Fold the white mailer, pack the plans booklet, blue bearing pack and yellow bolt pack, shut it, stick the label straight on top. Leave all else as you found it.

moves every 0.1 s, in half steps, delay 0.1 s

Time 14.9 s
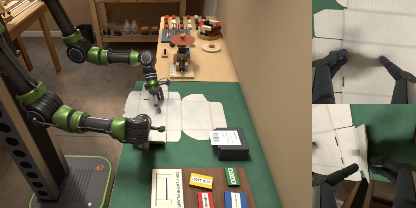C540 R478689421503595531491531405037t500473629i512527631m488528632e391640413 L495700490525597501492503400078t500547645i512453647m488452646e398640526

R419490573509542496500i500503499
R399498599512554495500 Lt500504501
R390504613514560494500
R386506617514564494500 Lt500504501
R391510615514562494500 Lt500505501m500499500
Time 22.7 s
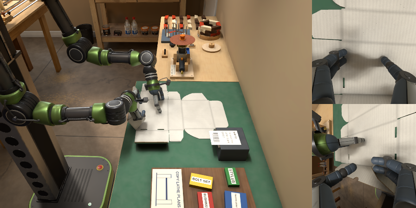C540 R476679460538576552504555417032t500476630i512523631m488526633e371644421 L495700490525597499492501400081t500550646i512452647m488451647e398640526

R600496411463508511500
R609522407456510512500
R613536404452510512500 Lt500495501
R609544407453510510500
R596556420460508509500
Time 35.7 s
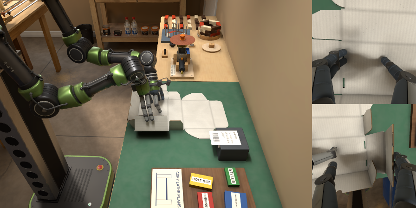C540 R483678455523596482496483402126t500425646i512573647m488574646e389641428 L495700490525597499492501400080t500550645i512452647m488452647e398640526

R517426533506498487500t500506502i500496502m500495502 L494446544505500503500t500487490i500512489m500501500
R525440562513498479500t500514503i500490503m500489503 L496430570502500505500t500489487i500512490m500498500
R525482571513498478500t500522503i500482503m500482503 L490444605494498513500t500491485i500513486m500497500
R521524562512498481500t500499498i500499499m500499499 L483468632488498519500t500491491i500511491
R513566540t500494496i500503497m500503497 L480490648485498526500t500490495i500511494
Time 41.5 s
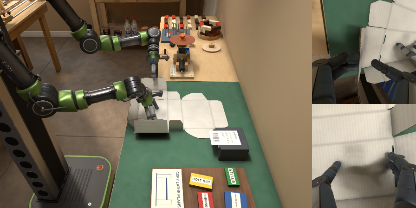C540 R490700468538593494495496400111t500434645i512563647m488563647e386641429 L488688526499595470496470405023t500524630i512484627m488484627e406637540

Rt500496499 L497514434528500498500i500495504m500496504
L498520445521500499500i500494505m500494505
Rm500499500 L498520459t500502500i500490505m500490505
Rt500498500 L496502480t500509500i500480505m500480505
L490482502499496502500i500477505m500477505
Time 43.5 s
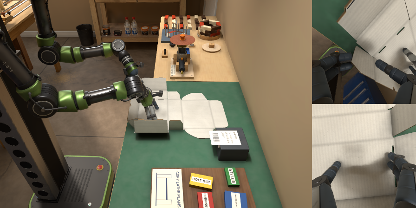C540 R490700468538593495495496400111t500435646i512563647m488564646e386641429 L464697515519595476558469425049t500533630i512466631m488468631e359643531

hold
Rt500501501 L504504491
Rt500505501i500498500m500496501 L504502497
Rt500509502i500495501m500493502
hold
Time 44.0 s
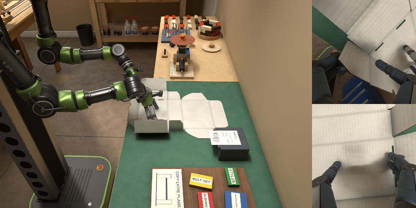C540 R490700468538593495495496400110t500435645i512562647m488564646e386641429 L465699510519595476558469425048t500533630i512468631m488468631e359643531

Rt500508501m500493501 L515496501
Rt500505501i500499500m500494501 L538486499
Rt500504501i500501499m500495501 L560478496499500497500
Rt500503501i500502499m500496501 L572474494496500496500
Rt500502501 L575472488492500494500
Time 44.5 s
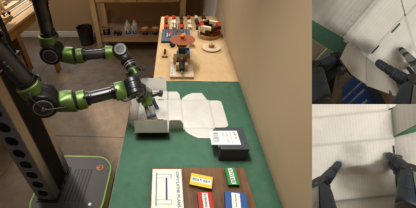C540 R490700469538593495495496400109t500436645i512559647m488565646e386641429 L472696510520595475558468425048t500533630i512467631m488468631e365644532

Ri500502500 L573470483488500492500i500501500
Rt500502501m500497501 L559472471486502488500t500495500m500505500
L539474457483506480500i500501500
Rt500501501i500501500 L514480445481518470500t500495500m500501500
L489488437480536459500t500499499i500502499m500501499
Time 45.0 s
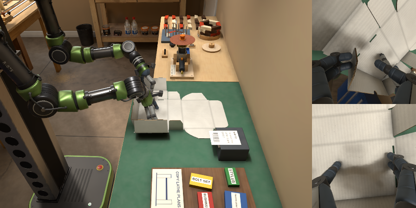C540 R490700469537593495495496400110t500436645i512561647m488565646e386641429 L482690505527590467553457427044t500529630i512468631m488469631e372644532

L471494437481552453500t500493496i500507498m500505498
Rm500498501 L462500441487562451500t500487493i500512496m500511496
L460506446496568455500t500483491i500515495m500515494
L459512453504568462500t500488495i500512497m500512496
L467512463509558473500t500510506i500497503m500497503
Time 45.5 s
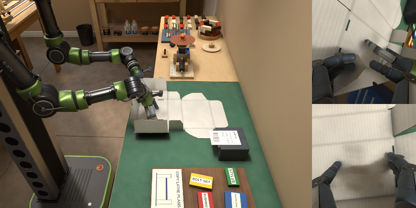C540 R490700469537593495495496400110t500436645i512562647m488564646e386641429 L476689492536577447508441419018t500515622i512480627m488479627e371644532

Lt500514508m500492505
L498492495504518493500t500510507i500494504m500493506
L518466509t500503502
L538436523
L553410538502500501500
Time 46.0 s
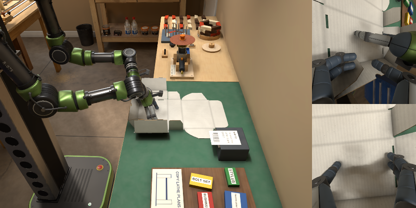C540 R490700469537593495495496400110t500436645i512562647m488564646e386641429 L474687489532576443485444418032t500524630i512476631m488474632e374644532

L571414551510498503500m500502500
L587444563521496504500m500503498
L606480571531494504500
L618512577542492505500
L626530579547490505500
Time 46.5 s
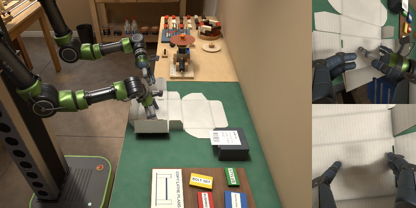C540 R490700469537593495495496400110t500436645i512562647m488564646e386641429 L490676501532582452488454412031t500524629i512476631m488477631e391642534

L628542580549490504500
L618552572545490504500
L602564560538492504500
L579580544528494503500
L557596529
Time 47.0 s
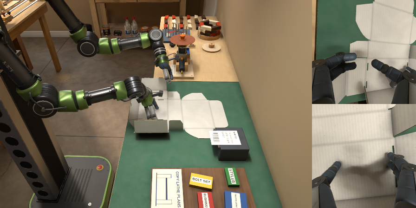C540 R490700469537593495495496400110t500436645i512562647m488564646e386641429 L513686516530593481495481402031t500524629i512476631m488477631e413635536

L537588516
L519560507
hold
L502510501
hold
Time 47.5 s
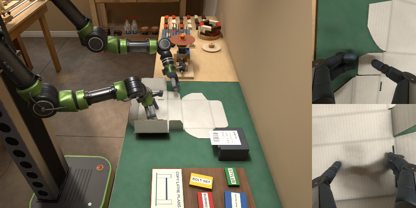C540 R490700469537593495495496400110t500436645i512562647m488564646e386641429 L519699519530594486496486401031t500524629i512476631m488477631e419631536

hold
L500514500
L498528499500498500500
L498532499
L500528496
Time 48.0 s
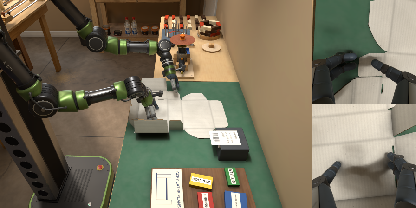C540 R490700469537593495495496400110t500436645i512562647m488564646e386641429 L518702518531594486497486401031t500524629i512476631m488477631e419631536

L501518489
L500510482
L499506479
L498506481497500501500
L499502488488500501500
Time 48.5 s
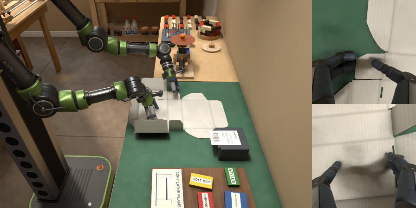C540 R490700469537593495495496400110t500436645i512562647m488564646e386641429 L518703516531594486497486401032t500524629i512476631m488475630e419631535

L501498494479500501500
L501494498468500502500m500504500
L500490500458500504500m500506500
L500484500452500503500m500507500
L500480500454500502500m500508499
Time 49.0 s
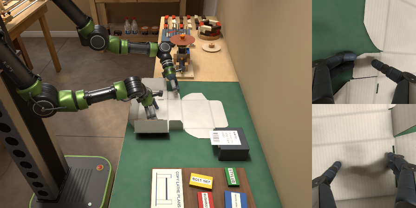C540 R490700469537593495495496400110t500436645i512562647m488565646e386641429 L518701516529590467497467406033t500524629i512476631m488472632e422629539

L502474496462500501500m500510498
L500468491473500500500m500511497
L501464485m500513496
L500464478496500500500m500514496
L500464469506500501500m500514496
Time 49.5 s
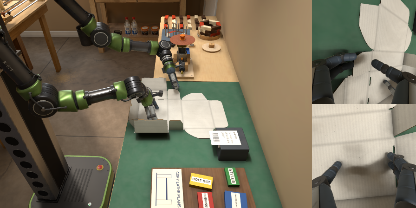C540 R490700469537593495495496400110t500437645i512562647m488565646e386641429 L518695515530583453497451413031t500524629i512476631m488475630e423628542

L499464462516500499500m500511497
L497468452522500500500m500507499
L497470447528500498500
L497476443530498499500m500500501
L499484439532498498500m500498502
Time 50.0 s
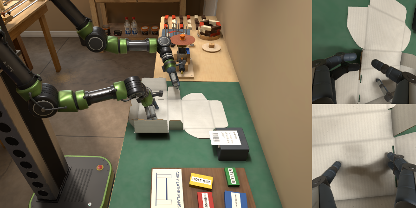C540 R490700469537593495495496400110t500436645i512562647m488564646e386641429 L518688506530589466496465406027t500524629i512476631m488485628e417632536

L498496436531500500500m500496502
L498504436530500499500m500495502
L498514441521500499500m500495501
L498520445m500496501
L498526450m500497501
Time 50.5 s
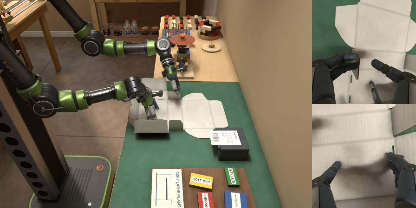C540 R490700469537593495495496400110t500436645i512562647m488564646e386641429 L517689494530594482497483402030t500524629i512476631m488478631e416633529

L501532453
L500536460
L501538467m500499500
L500528478
L500518491502500501500t500496500i500504500m500504500
